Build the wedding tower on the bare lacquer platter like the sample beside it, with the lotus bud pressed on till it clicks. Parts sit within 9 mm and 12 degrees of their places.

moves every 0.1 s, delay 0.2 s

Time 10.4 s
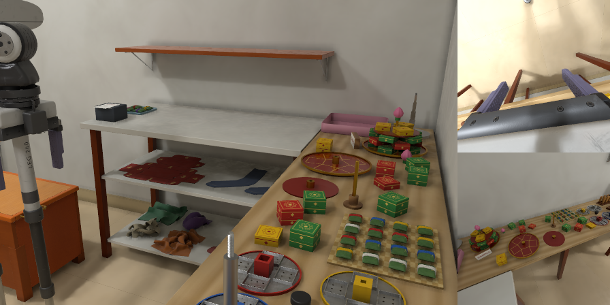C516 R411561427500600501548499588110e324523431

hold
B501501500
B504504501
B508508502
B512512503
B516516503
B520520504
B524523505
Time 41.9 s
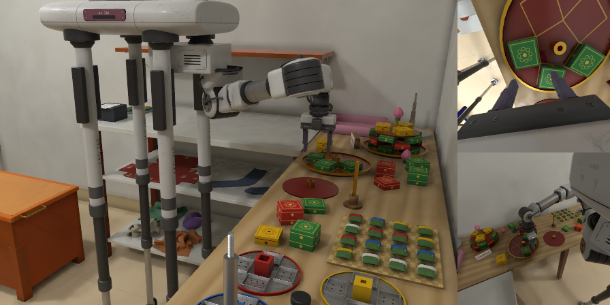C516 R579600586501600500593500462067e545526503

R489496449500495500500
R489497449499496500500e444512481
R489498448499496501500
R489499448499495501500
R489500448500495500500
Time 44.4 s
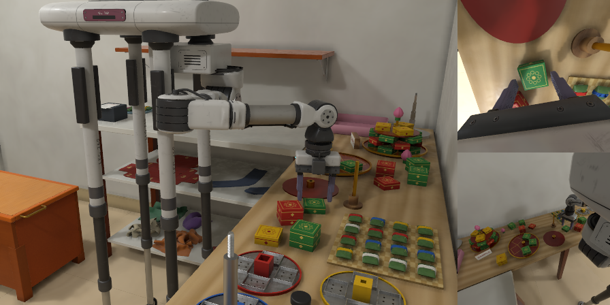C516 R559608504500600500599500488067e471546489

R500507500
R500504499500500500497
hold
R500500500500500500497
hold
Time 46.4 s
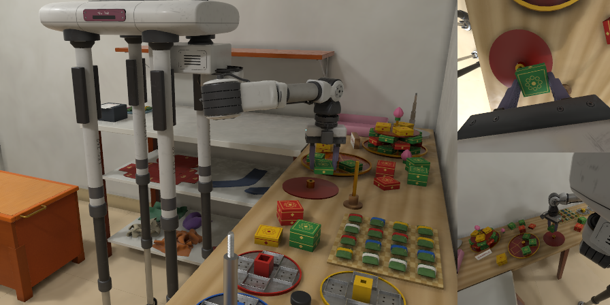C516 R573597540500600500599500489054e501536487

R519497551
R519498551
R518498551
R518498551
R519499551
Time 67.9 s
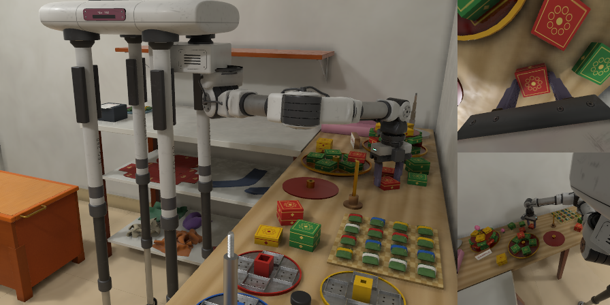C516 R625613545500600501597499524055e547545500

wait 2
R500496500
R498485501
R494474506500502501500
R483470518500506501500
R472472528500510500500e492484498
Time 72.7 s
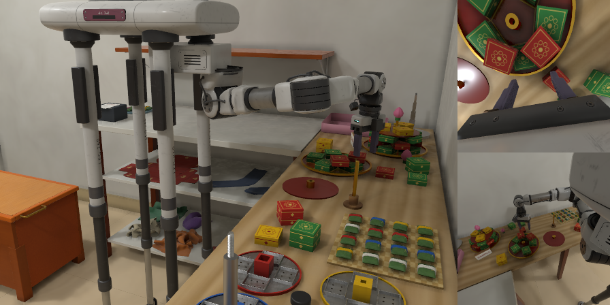C516 R617597571499600500582501557066e555538507

R519504496500482499500
R519504497499482500500
R518504497499482500500
R516504497500485500500
R513505497500488500500
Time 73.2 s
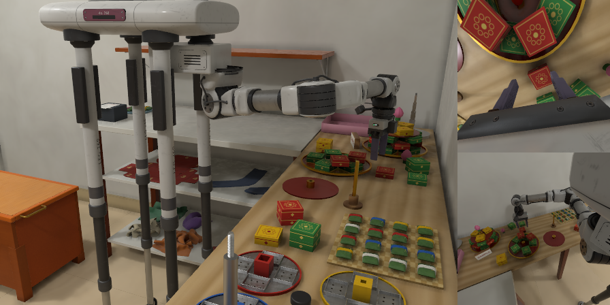C516 R626599569500600500560500580066e559540510

R508508499500492500500
R504512500500495500500
R502514499
R501514500
R500510500
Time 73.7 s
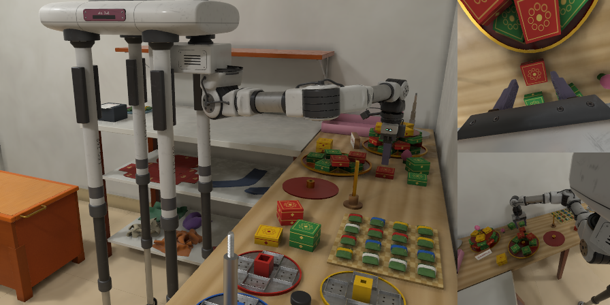C516 R632602568499600500543501590066e562543513

R500506500
R500503500
hold
hold
hold
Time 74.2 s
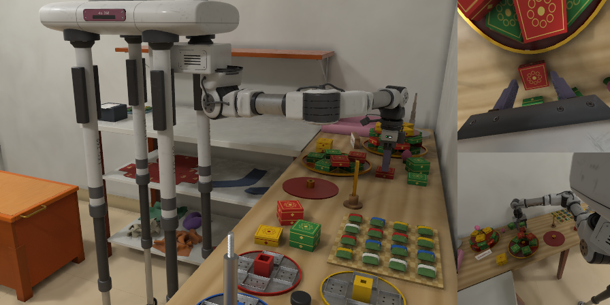C516 R633607568499600500543500590066e563545513

R500505500500500499497
R501509500
R501511500
R501511500500501500497
R500508500
R500504500500500500497
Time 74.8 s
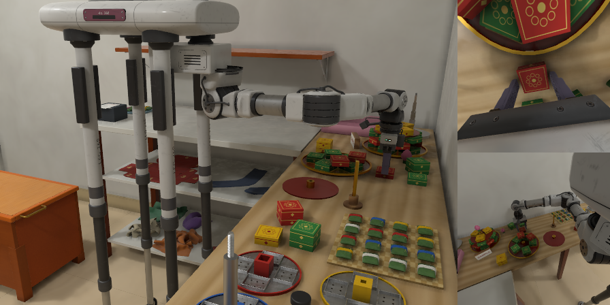C516 R633610568500600500543500590063e563547512

hold
R500500500500500500497
R500500500
R500500500500500500497
R500498500
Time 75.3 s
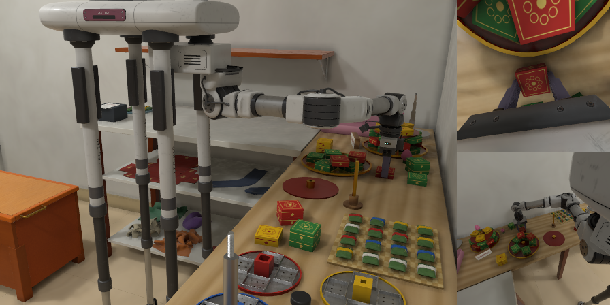C516 R633613568500600500543500590055e563548513

R500489501
R499477502501501500500
R494466509501502500500
R488461518500504500500
R482465528500506500500
R478473535500508500500
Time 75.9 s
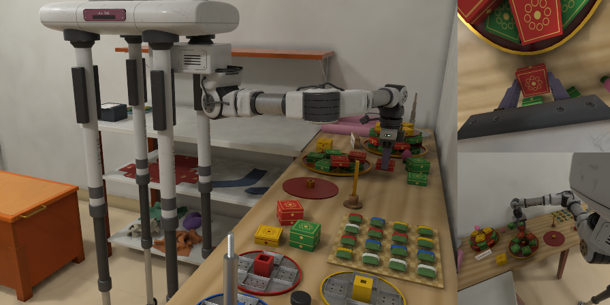C516 R632604570500600501545499589053e562544513

R475481539500509500500
R474487541500509500500
R473494541501509500500
R475498539501509500500
R479501533500508501500
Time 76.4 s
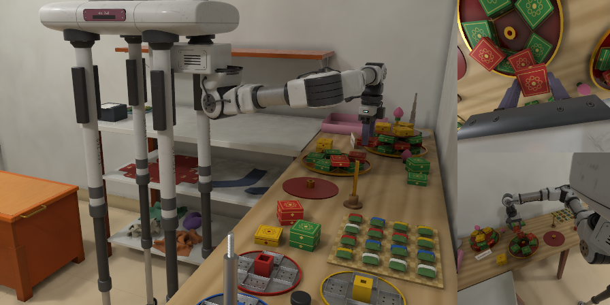C516 R620591588501600500557500582053e565535518

R483503526500506501500
R489507517501504500500
R494510509
R498513503
R499513501
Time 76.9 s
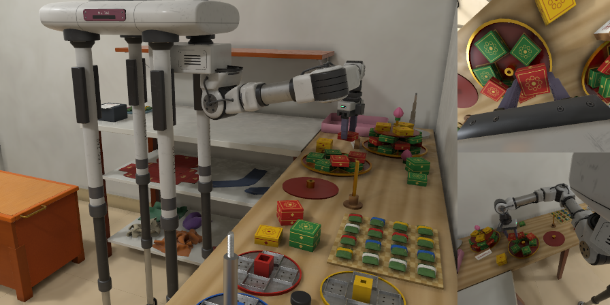C516 R610592605501600500567499574053e569533524

R500510500
R501506500
hold
hold
hold
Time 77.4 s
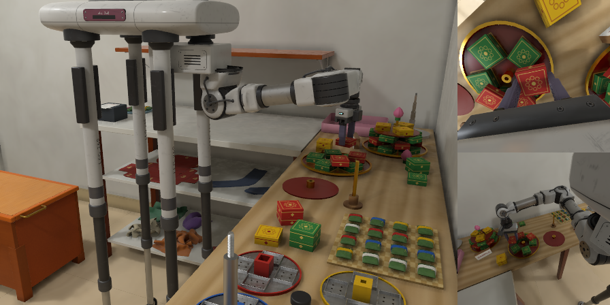C516 R610597605500600501567499574053e570536524

R500505500
R500511500500501500500
R500515501
R501514501
R500511500
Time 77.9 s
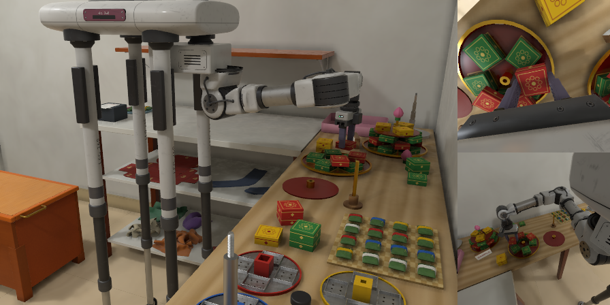C516 R610600605500600501568499573053e571537524

R500507500500500500513
hold
hold
hold
hold
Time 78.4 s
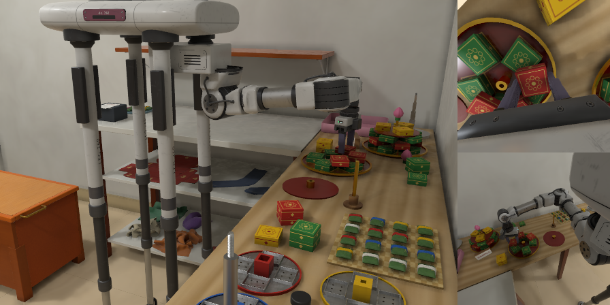C516 R610605606500600501568499573056e571539525

hold
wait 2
R499488498499500500500
R497477494499501501500
R489476480500504500500
R480482465500506500500
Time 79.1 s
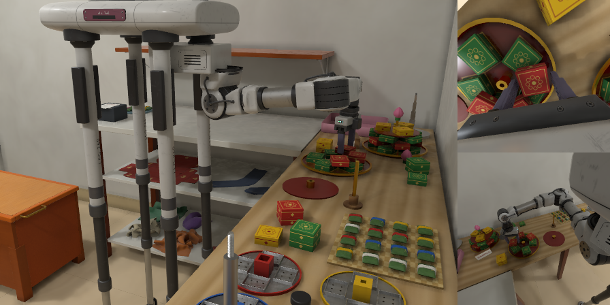C516 R610603605500600500568500573066e571538524

R475488456500508500500e465496461
R474492454500508500500
R473495453500508501500
R473496453500509501500
R473496453500509501500
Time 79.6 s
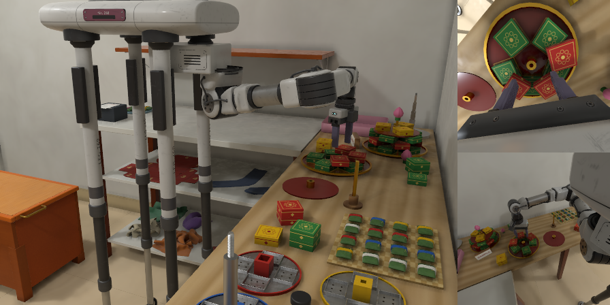C516 R598594585501600500577499564066e551534505

R474496453499508500500
R474497453499508500500
R473497453500508501500
R473498453500509501500
R473498453500509500500
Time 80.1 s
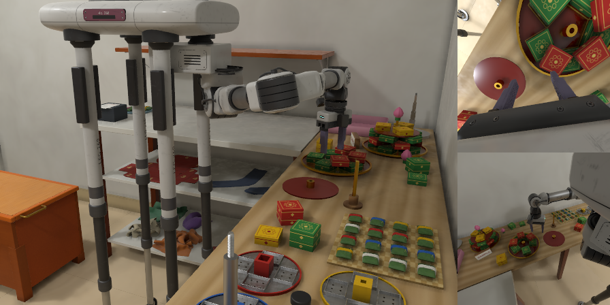C516 R585592562501600500585500552066e528534492

R473499453500508500500
R474500453499508501500
R474501453499509501500
R473501453500509500500
R473502453500508500500
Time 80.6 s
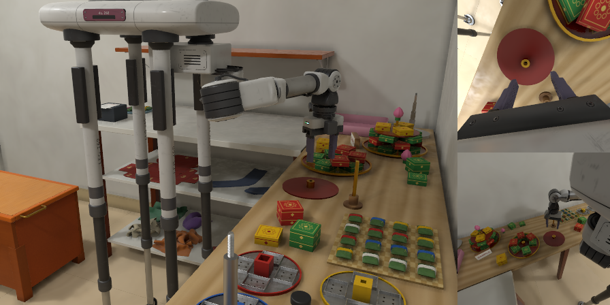C516 R568591535500600500593500537066e490538487

R473503453499508501500
R474503453499508501500
R474504453500509500500
R474504454500509500500
R474504456499508500500
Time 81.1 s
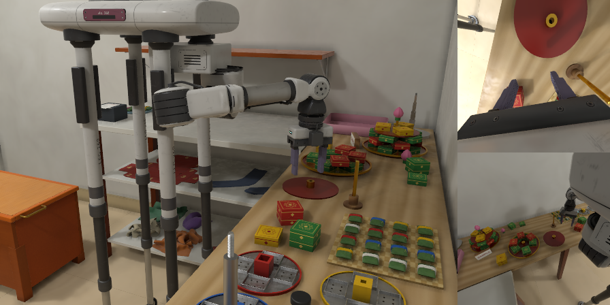C516 R555592512500600500597500523066e468542491

R478504462499507501500
R483505470500505501500
R489508480500503500500
R494512489499502500500
R497514495
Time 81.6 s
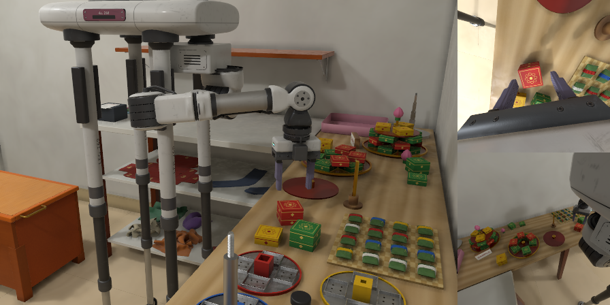C516 R542595491500600500600500510066e453546497

R499514499
R500510500
R501506500
R501503500
hold
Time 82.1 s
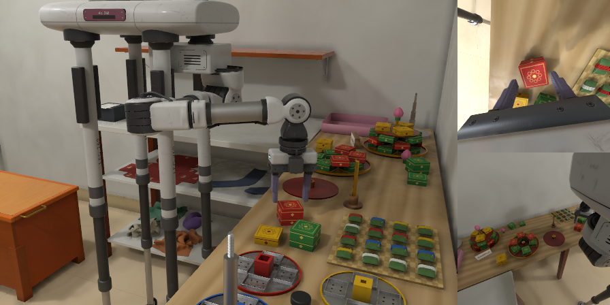C516 R540601488500600500600500508066e451549498

hold
hold
R500504501500500500497
R500509502501501500496
R501511501
R501511500500500499497
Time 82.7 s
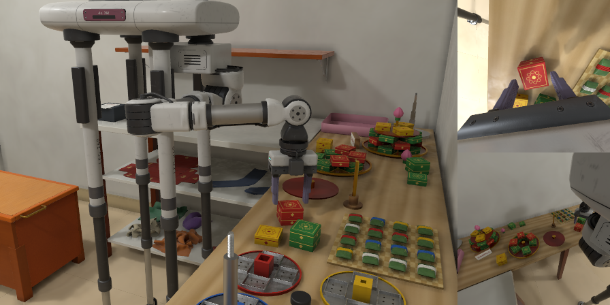C516 R540602488500600500600500508066e451550498

R500507500
R499504500500500500497
hold
R500501500500500500497
hold
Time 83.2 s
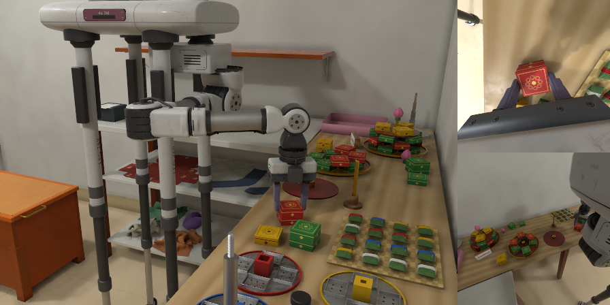C516 R540607488500600500600500507056e451552498

R500500500500500500497
R501498500
R501488501
R502478506
R507477521500499500500
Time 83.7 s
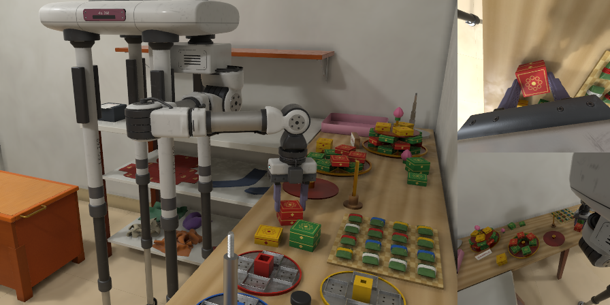C516 R541607488500600500600500507053e451552498

R514481536
R517485544500499501500
R518487547500498500500
R518489548
R519490548501498500500
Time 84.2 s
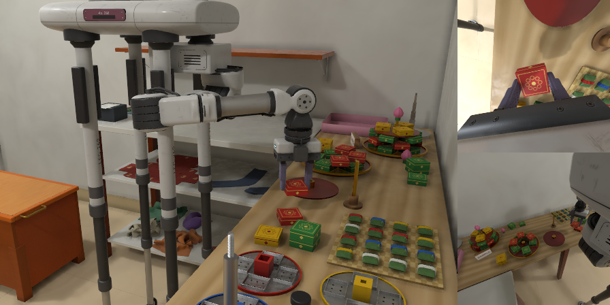C516 R546597502500600500600500509053e457545495

R519492548501498500500
R519493548500498500500
R519493548500498500500
R519494549
R518496549501498499500
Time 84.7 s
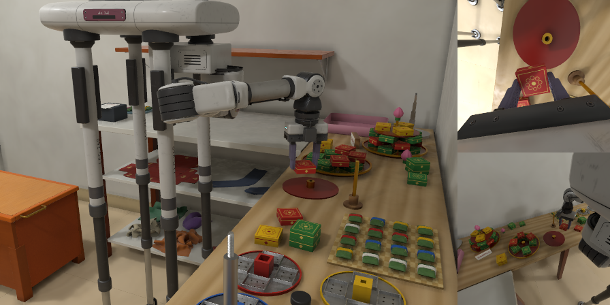C516 R556592527499600500599501512053e476538489

R519497549501498499500
R519497549501498500500
R519498549
R519500548500498500500
R518501549
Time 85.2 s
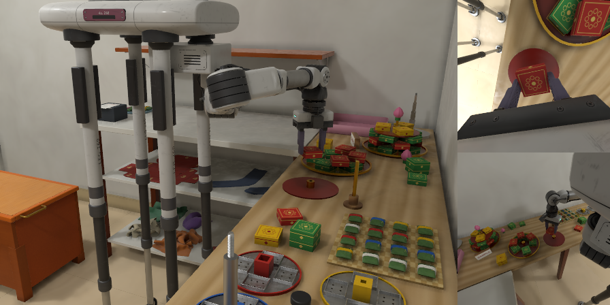C516 R567589554500600500599500516053e505530488

R518501548501498499500
R518501546501498499500
R515502538
R511503530500499500500
R508507520
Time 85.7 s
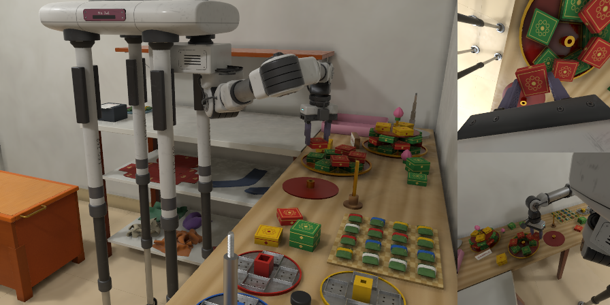C516 R578590581500600500598500519053e541523502

R504511511
R502513504
R500513501
R500509500
R500506500
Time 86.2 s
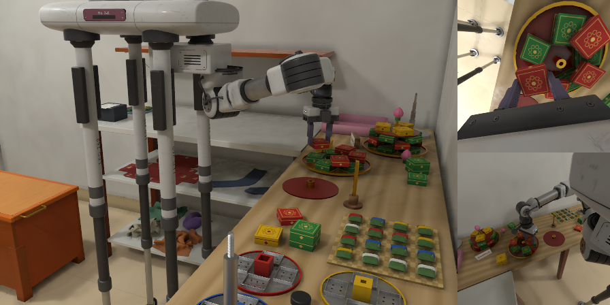C516 R581594589500600499598501519053e548524506

hold
hold
hold
R499505500
R499511501
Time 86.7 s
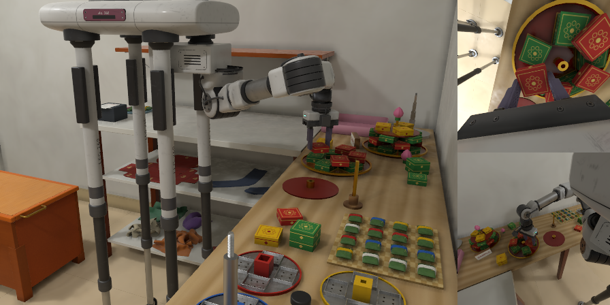C516 R581597589500600500598500519053e549525506

R499514501
R499514500
R500511500
R500507500500500500514
hold
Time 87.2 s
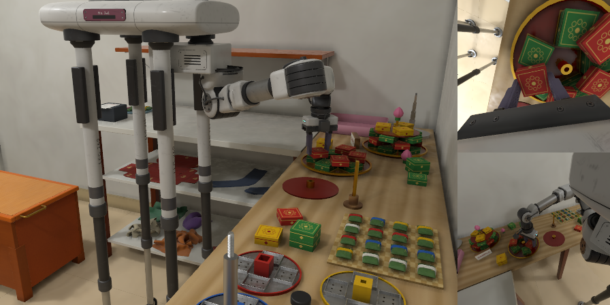C516 R581603589500600500598500519053e550528506

hold
hold
hold
hold
R500488499
R498477495
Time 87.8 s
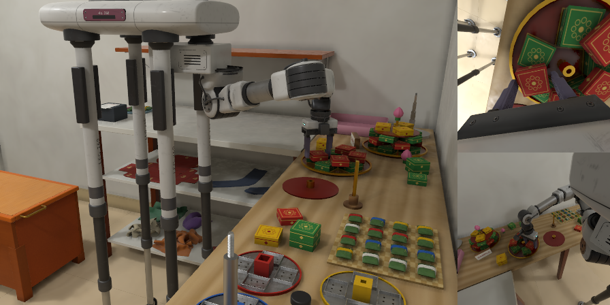C516 R581605589500600500598500519067e551528506

R494477480
R489484463500501500500
R485490453
R483494451500502500500
R483497451500502500500
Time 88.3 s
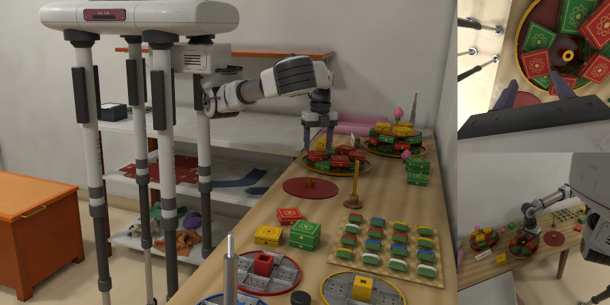C516 R577595578500600500598500519067e534526497

R484498451
R483498450500501500500
R483499450500502500500
R482500451499502501500
R482501451499502501500
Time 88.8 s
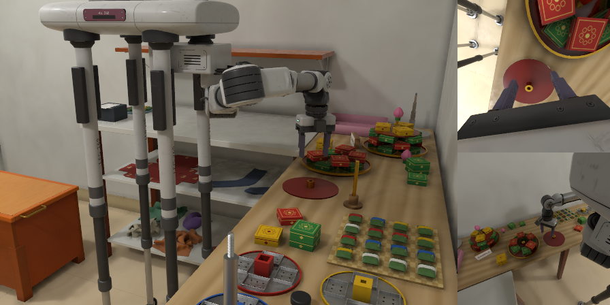C516 R567594552501600501599499516067e500531488

R482502451
R481503451500502500500
R481504451
R481504452499502500500
R480505452499502501500
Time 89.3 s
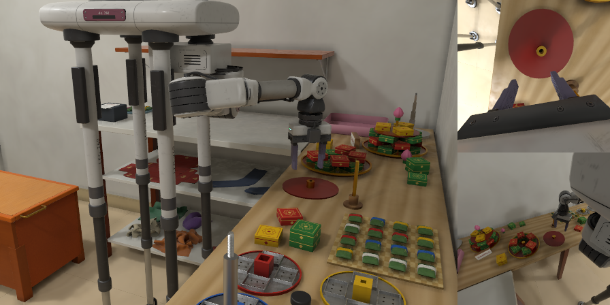C516 R558594528500600501599500513067e477536489

R480506452500502501500
R480507453500502500500
R481508456
R484507462499501500500
R487507470
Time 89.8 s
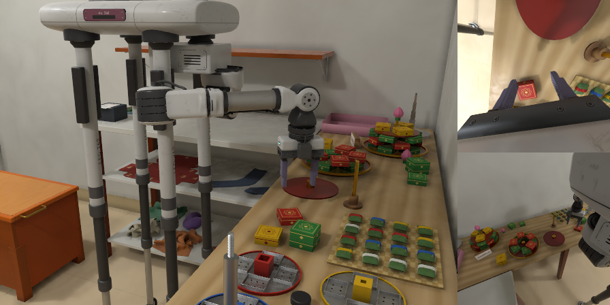C516 R547597503500600501600500510067e457542495

R492509481
R496512489499501500500
R499514496
R500514499
R500511500
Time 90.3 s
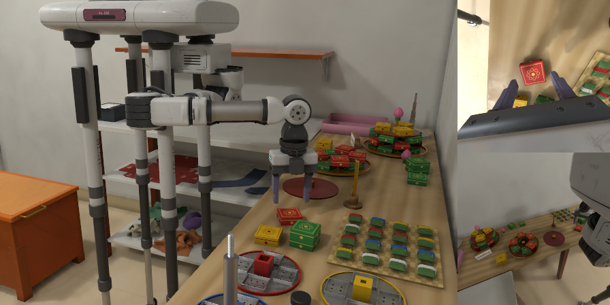C516 R541602489500600501600500508067e451546498

R500506500
R500502501
R500501501
hold
hold
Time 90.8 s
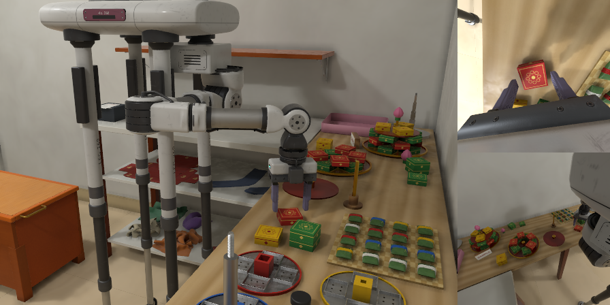C516 R541607488500600500600500508067e451548498

R500505500501500501497
R499509500501501501496
R500512500
R500511500
R500507500499500500497
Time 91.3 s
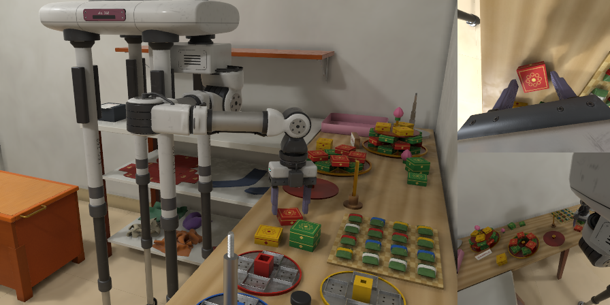C516 R540610489499600501600500507063e452549498

R500504500
R500502500500500500497
hold
R500500500500500500497
hold
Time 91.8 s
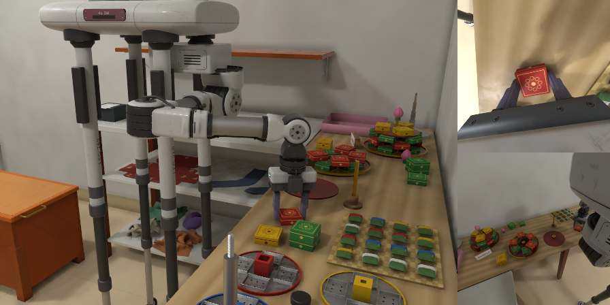C516 R541613489499600501600500507057e452550498

R500497500500500500497
R500487502
R502476507500499499500e499492501
R509474523500497499500e507492497
R516478538500496500500e515490492
